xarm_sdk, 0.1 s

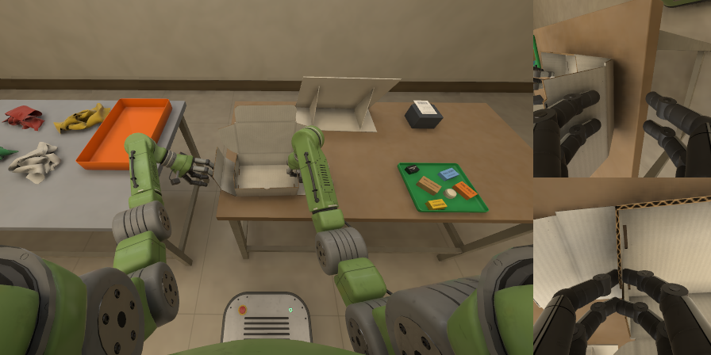R 602 -125 68, 29 -2 -96, 3 100 -1, 0, tips 18 -7 146, 18 5 145, -18 -1 140, -18 -8 146. L 565 227 76, 2 -71 -70, -1 70 -71, 50, tips 18 33 147, 18 -33 146, -18 -33 147, -18 33 146. Base. Head 0 55. Camera 99 1 737, 57 0 -82, 0 -100 0
right.set_servo_cartesian([602.2, -125.1, 67.5, -179.5, 16.7, 178.2])
right.set_gripper_position(0)
right.move_thumb(17.6, -6.7, 146.0)
right.move_index(18.4, 5.1, 145.4)
right.move_middle(-18.4, -0.7, 140.4)
right.move_ring(-18.4, -8.4, 145.9)
left.set_servo_cartesian([565.1, 227.2, 75.6, -134.7, 0.4, -178.5])
left.set_gripper_position(337)
left.move_thumb(18.4, 33.3, 146.7)
left.move_index(18.4, -32.7, 146.5)
left.move_middle(-18.4, -32.7, 146.9)
left.move_ring(-18.4, 33.4, 146.3)
base.move(0.0, 0.0, 0.0)
head.move(0.0, 55.1)

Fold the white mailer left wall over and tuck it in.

right.set_servo_cartesian([601.7, -124.8, 50.2, -179.4, 15.2, 178.5])
right.move_thumb(19.1, 24.2, 125.0)
right.move_index(18.4, -36.9, 112.4)
right.move_middle(-18.4, -32.5, 117.3)
right.move_ring(-18.4, 33.7, 113.8)
left.set_servo_cartesian([568.2, 199.8, 91.3, -134.4, 0.1, -178.6])
left.set_gripper_position(338)
left.move_thumb(18.4, 33.0, 146.6)
left.move_index(18.4, -32.8, 146.4)
left.move_middle(-18.4, -32.9, 146.9)
left.move_ring(-18.4, 33.8, 146.3)
base.move(-0.1, -0.1, 0.0)
head.move(0.1, 55.1)
